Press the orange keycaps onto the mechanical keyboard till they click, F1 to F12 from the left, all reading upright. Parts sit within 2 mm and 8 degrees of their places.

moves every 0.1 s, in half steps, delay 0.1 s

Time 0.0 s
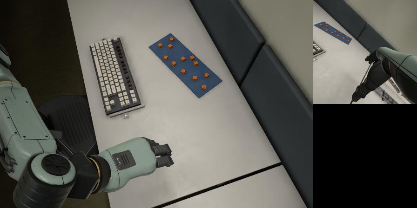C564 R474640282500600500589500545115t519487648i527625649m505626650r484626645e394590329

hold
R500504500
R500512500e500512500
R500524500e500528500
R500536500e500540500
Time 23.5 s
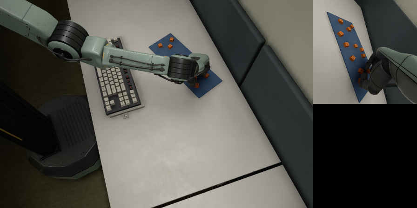C564 R524697379524597492537498593006t522538629i524575631m508552589r487548580e421628372

R500512502t500504500i501495500
R500506500i501495500
Rt500503500i501495500
Rt500503500i501495500
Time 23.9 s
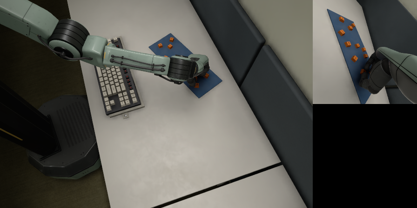C564 R525700380524597492537498593001t523541629i524571631m508552590r487548580e422627372

Rt500500499i500498499
Rt500502498i500497497m500500497r500500497
R500498500m500499496r500500496
R500474500t501504498i501495498
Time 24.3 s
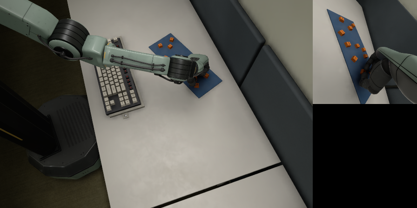C564 R525699380524597492537498593001t522541629i524570631m508552589r487548579e422627372

R496452502i501496499m500500496r500500497
R486450506500504500500m500500496r500500497
R474460513500508500500m500500496r500500497
R463474521500512500500m500500496r500501497
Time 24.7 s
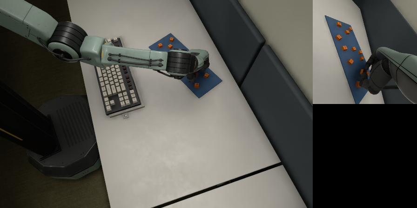C564 R523691381525597492538498593001t523541628i525569631m508552583r487548574e418631373

R453482526500516500500
R447488528500518500500m500501497r500501498
R439492532500520502500
R433496536500522502500m500501499r500501498
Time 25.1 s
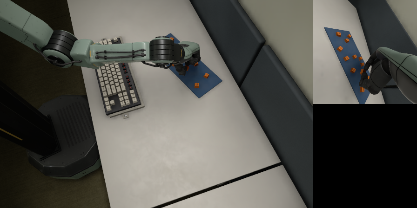C564 R514687386524596489548498588001t523541628i525569631m508552579r487549571e406644378

R427500539500524502500
R420500545500526500500
R410500549500530500500
R402502551500534502500
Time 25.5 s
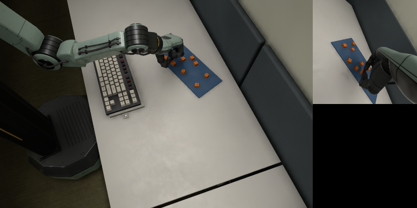C564 R497686394522597485563498577001t523541628i525569631m508553578r487550569e388656385

R398502554500534502500
R394502556498536502500
R392502558498536502500
R394504558500534500500
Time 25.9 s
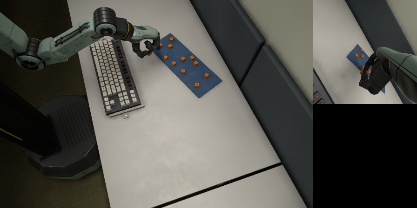C564 R475686405516597480581498558001t523541628i525569631m508553578r487550569e365665391

R398506554500534500500
R406508549500532502500
R417510543500528502500
R435514534500522502500
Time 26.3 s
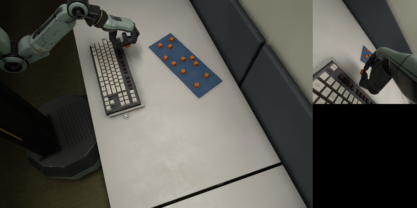C564 R452687417511597476594498535001t523541628i525569631m508553578r487550569e345667391

R459516523500514502500
R476514513500508502500
R490508506
hold
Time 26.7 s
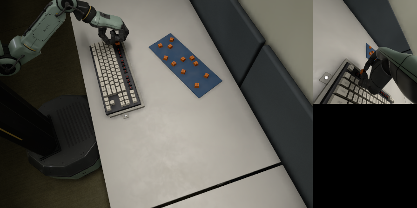C564 R442689422508597475597498523001t523541628i525569631m508553578r487550569e339667388

hold
hold
R500512502
R500522502t500503499
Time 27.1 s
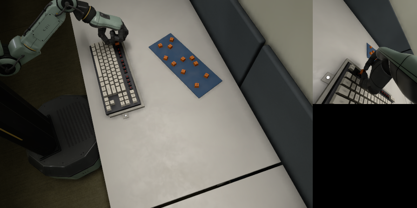C564 R441690423507597475597498523001t523541628i525569631m508553578r487550569e339667388

R500520500t500501500i500499500
R500512500t500499500i500501500
hold
R500502500t500498500i500502500
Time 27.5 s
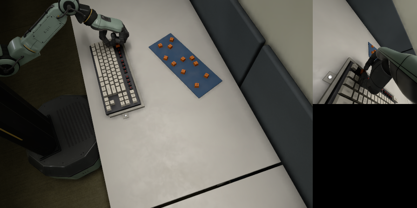C564 R441694423507597475597499523001t523540629i525569631m508553578r487550569e338667387

R500502500t500497500i499505500m500499504r500499503
Rt500498500m500500507r500499506
Rm500500507r500498507
Rt500501500m500500506r500499506
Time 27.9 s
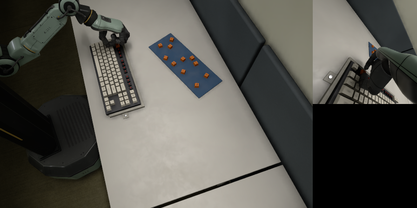C564 R441694423507597475597498523006t522538628i524574631m508552582r487549572e338667387

R500498500502500500500m500500503
R500490500510500502500
R502486498518500505500m500500501r500500501
R510492498530502509500m500500502r500500501
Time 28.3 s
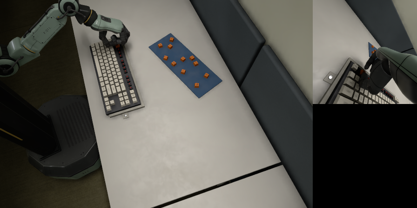C564 R441693423507597479597498523005t522539628i524575631m508552587r487548578e337667387

R516500501536504511500t500499500r500500501
R512508502524502507500r500500501
R504516500
R500524500
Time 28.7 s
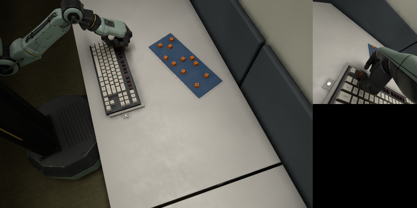C564 R443693424500600500598500522006t522538628i524575631m508552589r487548579e339667389

R498526500t500500501
R500524500
hold
hold
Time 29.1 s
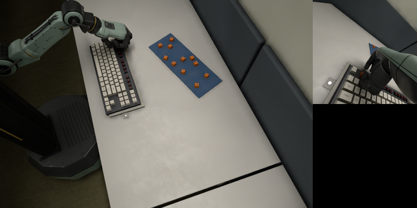C564 R443695424501600500598499522005t522539625i524575631m508552589r487548579e338667388

R502502500t501499505
R504484500t501499506
R506474500
R508470496t500499501
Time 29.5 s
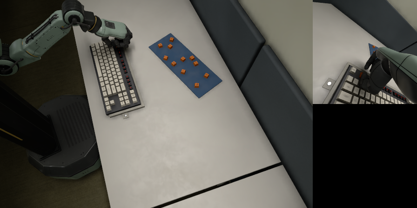C564 R443694424500600500598500522006t522538630i524575631m508552589r487548579e339667389

R524472487496494498500t500500498
R545478478494490498500
R573484467492484498500
R595488457488480496500
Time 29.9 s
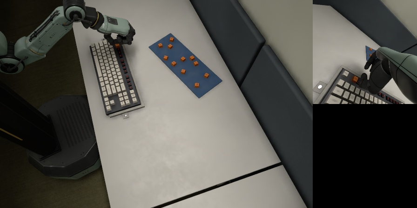C564 R449688421501600498597500526006t522538629i524575631m508552589r487548579e345667391

R606492450486478494500
R610496448486476492500
R612498446486476490500
R612498446486476488500
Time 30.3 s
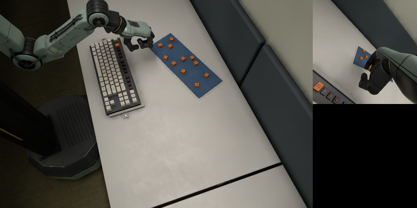C564 R472686410505599489591500542006t522538629i524575631m508552589r487548579e366665392

R614498446488476488500
R614500446488476488500
R612500446488476488500
R610500446488476488500
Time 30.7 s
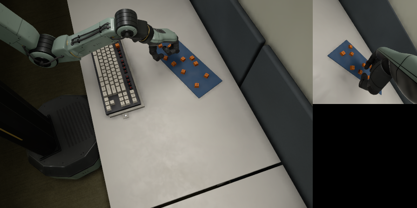C564 R497686398515597481581499558006t522538629i524575631m508552589r487548579e386658389

R602504450490478488500
R592508455492480488500
R583512461492480488500
R573518465494484488500
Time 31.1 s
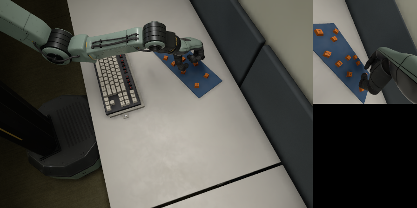C564 R521687386525594476570499571006t522538629i524575631m508552589r487548579e404646383

R561524472494486490500
R541530481496490492500
R526530489498494494500
R510520496
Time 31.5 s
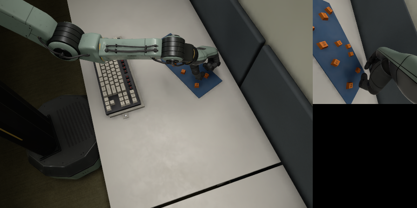C564 R535692380533591475562499578006t522538629i524575631m508552589r487548579e415636379

hold
hold
hold
hold
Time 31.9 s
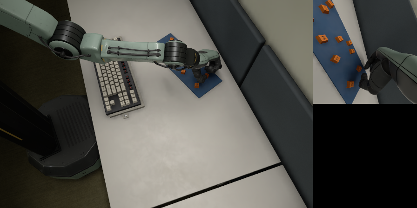C564 R536694379535591475561498579006t522538629i524575631m508552589r487548579e416635379

hold
R500502502
hold
hold
R504508512506502508500
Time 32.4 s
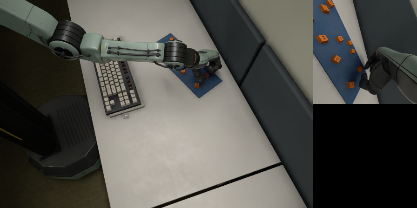C564 R536694379535591475561498579006t522538629i524575631m508552589r487548579e416635379

R507518522510504514500
R507520518508502510500
R502520508t500501500i500498500
R500510502t500505500i501494500
